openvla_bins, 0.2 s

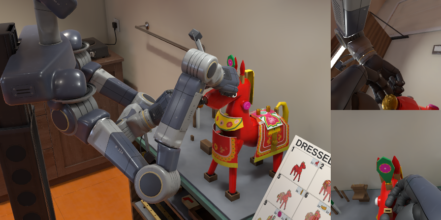R 147 -70 1158, -19 33 92, 95 -17 25, 5, tips 17 33 106, 18 62 108, 6 44 74, -10 40 67, -21 39 60. L 92 -20 1138, 88 -26 39, -26 42 87, 24, tips 16 -27 124, 24 -66 125, 6 -65 125, -10 -43 55, -22 -42 50. Base. Camera 832, -4 -90 -44

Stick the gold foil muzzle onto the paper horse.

128 128 128 128 128 128 14 128 128 128 128 128 128 128 128 128 128 128 128 128 128 128 131 127 128 129 128 127 24 128 128 128 128 128 128 128 128 128 128 128 128 128 128 128 128 128 128
